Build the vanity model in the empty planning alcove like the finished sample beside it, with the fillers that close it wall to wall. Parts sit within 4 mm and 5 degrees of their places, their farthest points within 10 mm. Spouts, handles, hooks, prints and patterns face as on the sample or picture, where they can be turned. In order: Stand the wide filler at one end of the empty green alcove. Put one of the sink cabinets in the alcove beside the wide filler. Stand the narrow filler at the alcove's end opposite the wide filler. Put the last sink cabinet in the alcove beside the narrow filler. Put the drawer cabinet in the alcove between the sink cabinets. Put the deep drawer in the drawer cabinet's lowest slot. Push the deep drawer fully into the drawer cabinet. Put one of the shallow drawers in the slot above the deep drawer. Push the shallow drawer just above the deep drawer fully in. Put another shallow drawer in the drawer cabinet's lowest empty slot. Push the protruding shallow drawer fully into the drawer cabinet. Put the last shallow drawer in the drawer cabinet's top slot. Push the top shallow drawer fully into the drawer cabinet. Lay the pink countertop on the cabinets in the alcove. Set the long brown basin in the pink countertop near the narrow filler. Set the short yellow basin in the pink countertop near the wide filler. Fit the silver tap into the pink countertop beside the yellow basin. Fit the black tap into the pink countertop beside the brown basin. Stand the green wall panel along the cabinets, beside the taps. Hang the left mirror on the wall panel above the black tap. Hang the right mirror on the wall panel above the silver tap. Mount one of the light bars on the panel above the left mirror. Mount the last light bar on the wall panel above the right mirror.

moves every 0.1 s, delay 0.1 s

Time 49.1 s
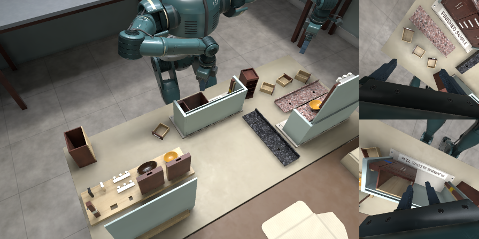C554 R523718450500600498549502587032e457644429 L646701502501600500448501414110e639664576

R448500476500540501500
R449500476500540501500
R449500475500540501500
R448500475500540501500
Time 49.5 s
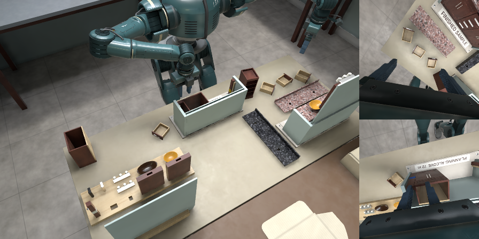C554 R500718440499600499590501544032e430648435 L646701502501600500448501414110e639664576

R448501475500540501500
R449500475499540501500
R449500475499540501500
R449500474499540501500
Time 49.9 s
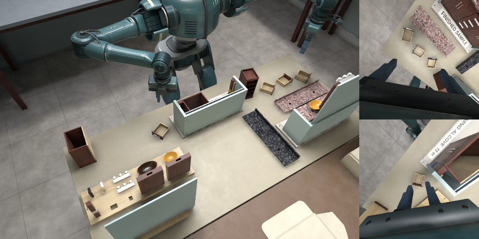C554 R478718429499600500599501485032e409659448 L646701502501600500448501414110e639664576

R448500474500540500500
R448500474500540500500
R448500474499540501500
R448500474499540502500
